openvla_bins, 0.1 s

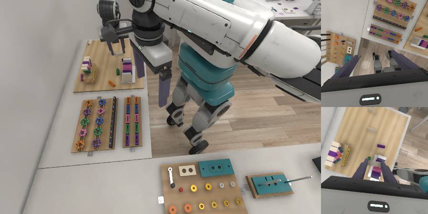R -231 -303 829, -11 26 96, 96 -24 18, 49. L -30 -62 482, -2 56 83, -52 -71 47, 128. Base. Camera 1532, 2 -56 -83

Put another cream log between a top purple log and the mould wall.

135 139 126 139 131 136 86 128 128 128 128 128 128 255 128 128 128
